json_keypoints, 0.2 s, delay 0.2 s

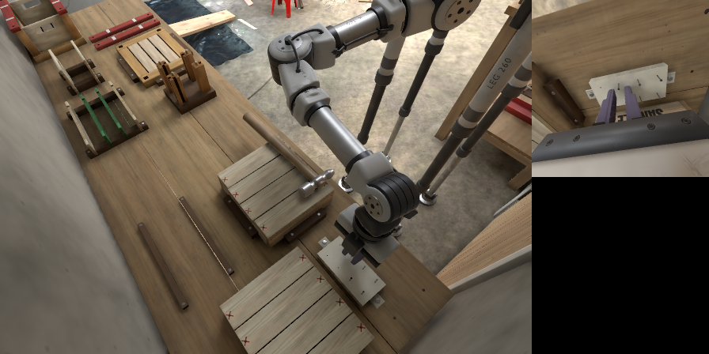R 696 246 46, 13 0 -99, -1 100 0, 16. Base. Camera 932 329 686, -27 -47 -84, -81 59 -7
{"arm": {"points": [680.2, 245.5, 165.1, 696.0, 227.8, 46.1, 695.6, 263.8, 46.1]}, "base": [0.0, 0.0, 0.000]}

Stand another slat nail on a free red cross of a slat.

{"arm": {"points": [680.1, 245.2, 161.5, 695.9, 235.7, 42.5, 695.6, 255.7, 42.6]}, "base": [0.0, -0.1, 0.000]}
